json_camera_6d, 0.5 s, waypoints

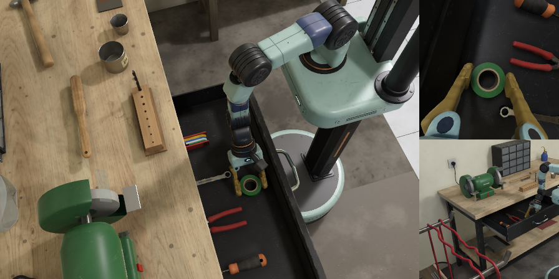R 116 131 1135, 19 84 50, -96 27 -8, 60. Camera 1117, -5 -43 -90
{"arm": {"position": [0.116, 0.131, 1.135], "rotation": [0.199, 0.469, -0.860, -0.961, 0.267, -0.076], "gripper": 0.060}}

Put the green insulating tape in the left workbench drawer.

{"arm": {"position": [0.116, 0.136, 1.147], "rotation": [0.199, 0.469, -0.860, -0.960, 0.269, -0.076], "gripper": 0.078}}
